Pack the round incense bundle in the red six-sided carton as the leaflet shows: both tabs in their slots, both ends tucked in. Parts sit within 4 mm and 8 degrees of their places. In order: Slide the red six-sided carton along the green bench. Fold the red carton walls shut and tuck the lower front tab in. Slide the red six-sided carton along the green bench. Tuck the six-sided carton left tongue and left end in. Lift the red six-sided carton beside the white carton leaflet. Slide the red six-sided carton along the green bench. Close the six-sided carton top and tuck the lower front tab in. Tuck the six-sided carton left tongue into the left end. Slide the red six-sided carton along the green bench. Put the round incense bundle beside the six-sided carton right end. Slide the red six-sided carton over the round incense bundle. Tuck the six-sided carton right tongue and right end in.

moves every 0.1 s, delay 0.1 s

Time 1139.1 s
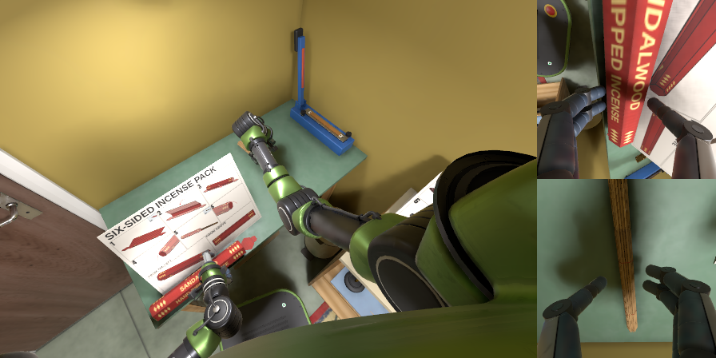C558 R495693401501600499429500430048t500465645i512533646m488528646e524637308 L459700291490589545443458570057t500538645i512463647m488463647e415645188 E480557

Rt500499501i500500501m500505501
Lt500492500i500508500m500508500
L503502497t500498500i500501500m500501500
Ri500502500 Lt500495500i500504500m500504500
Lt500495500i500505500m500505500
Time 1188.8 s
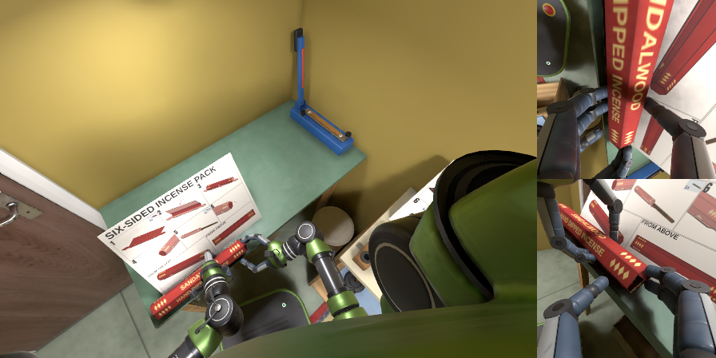C558 R481701303406530517507469595049t500466645i512533646m488532647e559650228 L459700292490588546443457570043t500530645i512470647m488470647e416646190 E480557

R498496496497500504500
R497497496
R497498496499500502500
R497499496499499502500
Rm500499499
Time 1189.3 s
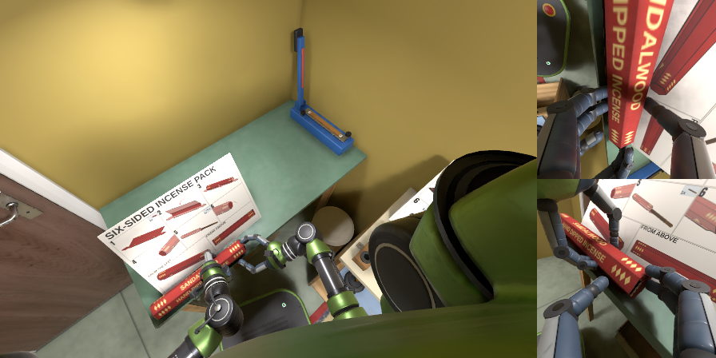C558 R480699302405527516508472596050t500466645i512533646m488533647e559651228 L459700292490588546443457570043t500530645i512470647m488470647e416646190 E480557

R498500497
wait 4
Rm500497500
hold
hold
R501501499
R502501500
R503501501m500496500
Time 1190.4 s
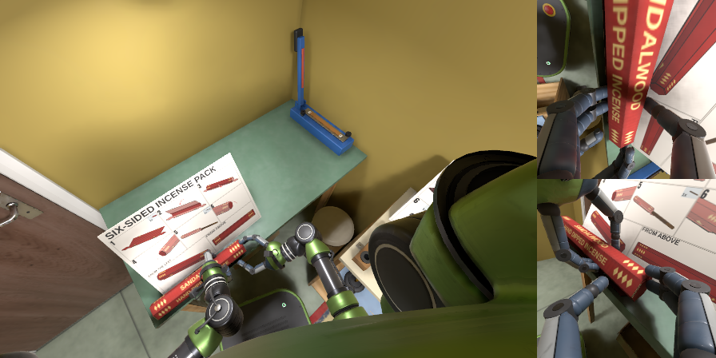C558 R479699301405526515508473596050t500466645i512533646m488534646e560651228 L459700292490588546443457570043t500530645i512470647m488470647e416646190 E480557

R504500502
R506500502m500497500
R506500503m500501500
R507500504
R507499504m500502500
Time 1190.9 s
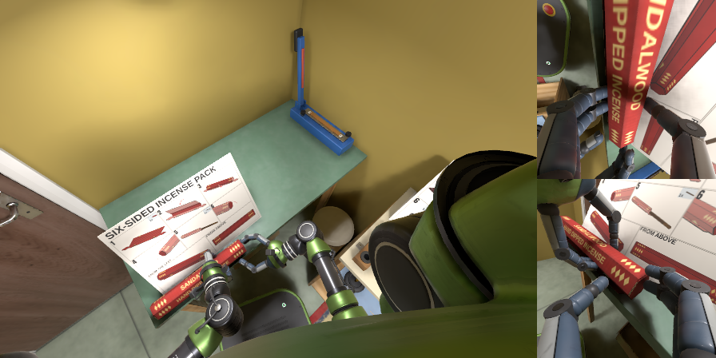C558 R480699303405526515508473596048t500466645i512533646m488530646e559651228 L459700292490588546443457570043t500530645i512470647m488470647e416646190 E480557

R506500503m500502500
hold
hold
hold
hold
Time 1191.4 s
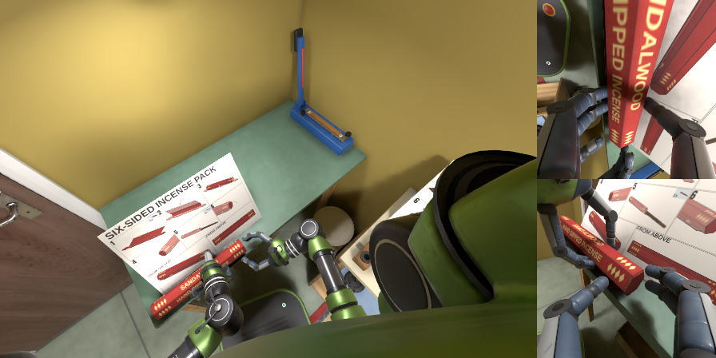C558 R482698304405526515508473596050t500466645i512533646m488533646e557651229 L459700292490588546443457570043t500530645i512470647m488470647e416646190 E480557

hold
hold
R501500499
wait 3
Lt500493498i500506498m500506499
Lt500498500i500502500m500502500
Lt500501500i500499500m500499500
Lt500502500i500498500m500498500
Lt500503500i500497500m500496500
Lt500504500i500496500m500496500
Lt500506500i500495500m500496500
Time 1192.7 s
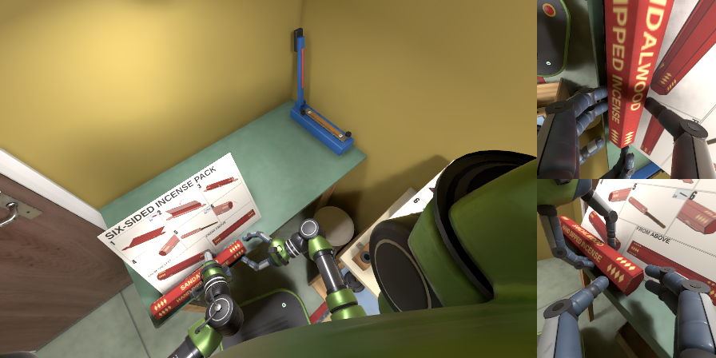C558 R482698304405526515508473596050t500466645i512533646m488533646e557651229 L459701292490588546443457570047t500532645i512468647m488467647e416646190 E480557

Lm500497500
R501501499
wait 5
L503501497
R501500499 L503500496
R501499500501501500500 L503498496
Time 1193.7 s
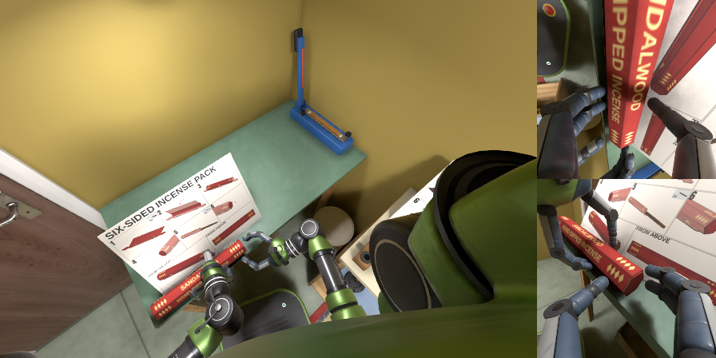C558 R482698304405526515508473596050t500466645i512533646m488533646e557651229 L459700292490588546443457570057t500538645i512463647m488463647e416646190 E480557

R502496501 L503495494
R503493502501502499500 L504493493
R504489503502502499500 L505489490
R505486505503503498500 L505486488
R506482507503503498500 L505480486
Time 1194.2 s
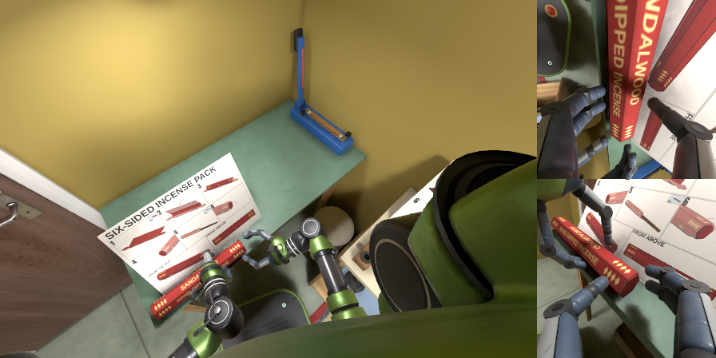C558 R483695305405527517509471595050t500466645i512533646m488533646e557651227 L459697290490588546443457570057t500538645i512463647m488463647e414645190 E480557

R506480508503503498500 L506476484
R507478508504503499500 L506471482
R507478508504503499500 L507469481499500500500
R506480507504503499500 L507468480
R506482506503503498500 L507469480
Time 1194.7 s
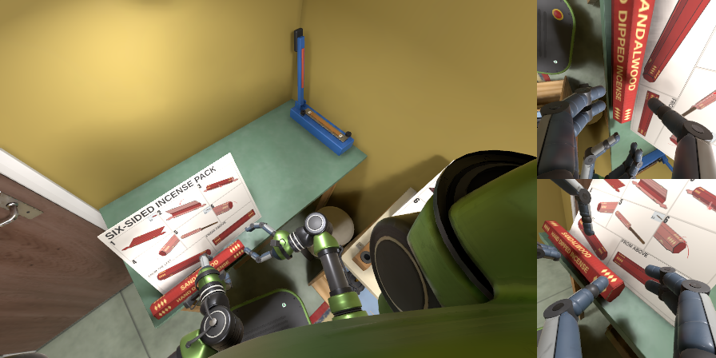C558 R485686309407528523513466593050t500466645i512533646m488533646e556650225 L461686285490588546443457570057t500538645i512463647m488463647e408643192 E480557

R505486505503503499500 L506473482
R504490504502502499500 L506477485
R503494502 L505484488
R502497501501501500500 L505490491
R502499500 L504495493
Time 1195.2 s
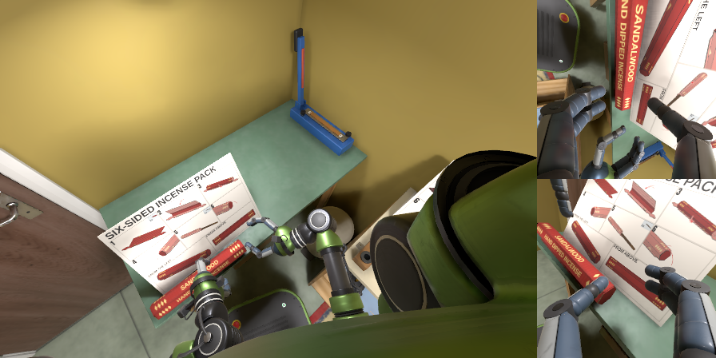C558 R487681312408529526515463592050t500466645i512533646m488533646e556649224 L462675280490589545443458570057t500538645i512463647m488463647e404643197 E480557

hold
hold
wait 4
L503501497
hold
hold
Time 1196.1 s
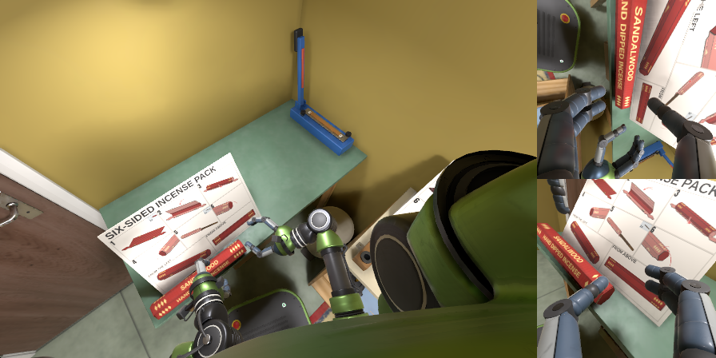C558 R487681312408529527515463592050t500466645i512533646m488533646e556649223 L462674279490589545443458570057t500538645i512463647m488463647e403643198 E480557

hold
hold
hold
hold
hold
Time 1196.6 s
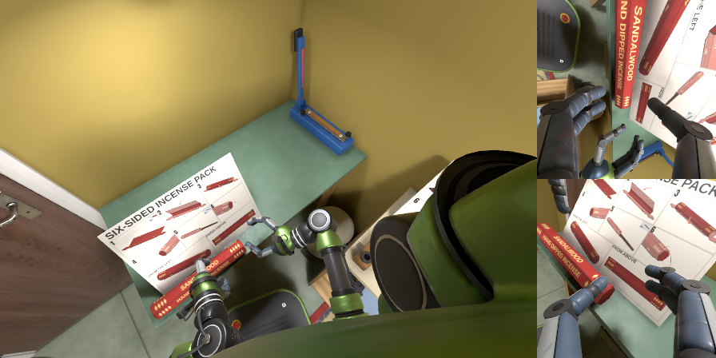C558 R487681312408529527515463592050t500466645i512533646m488533646e556649223 L462674280490589545443458570057t500538645i512463647m488463647e403643198 E480557

hold
hold
hold
hold
hold
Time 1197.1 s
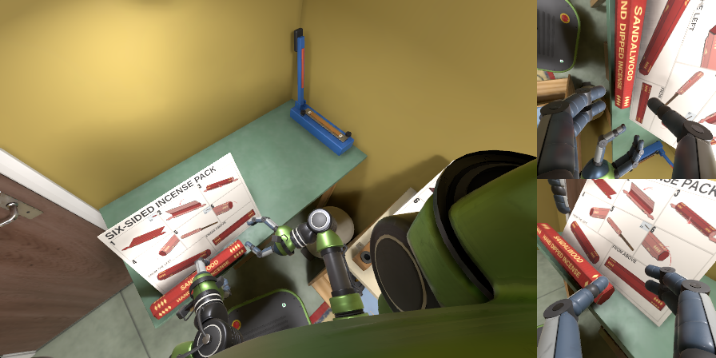C558 R487681312408529527515463592050t500466645i512533646m488533646e556649223 L462674280490589545443458570057t500538645i512463647m488463647e403643198 E480557

done
